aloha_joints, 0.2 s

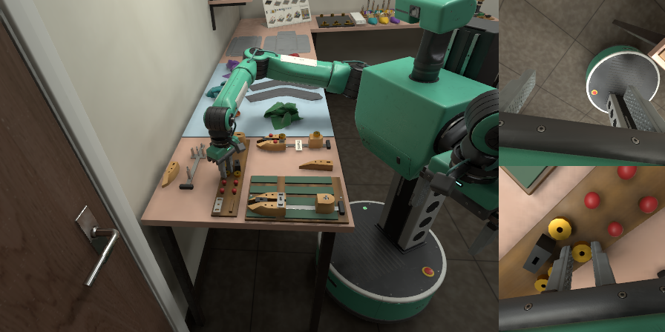R joints 103 32 -104 86 -78 84 -69, 655 -163 849, 0 0 -100, 85 52 0, 23. L joints 149 74 -114 117 120 -112 46, 399 399 1058, 0 0 -100, 0 -100 0, 110. Torso joints 454. Base. Camera 828 599 1492, -25 -74 -63, -93 37 -7
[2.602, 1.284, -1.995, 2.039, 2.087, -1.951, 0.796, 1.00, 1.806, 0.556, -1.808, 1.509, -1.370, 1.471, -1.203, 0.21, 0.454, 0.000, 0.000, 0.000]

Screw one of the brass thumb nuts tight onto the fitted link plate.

[2.602, 1.284, -1.994, 2.039, 2.087, -1.951, 0.796, 1.00, 1.810, 0.557, -1.806, 1.509, -1.368, 1.475, -1.204, 0.00, 0.454, 0.000, 0.000, 0.000]
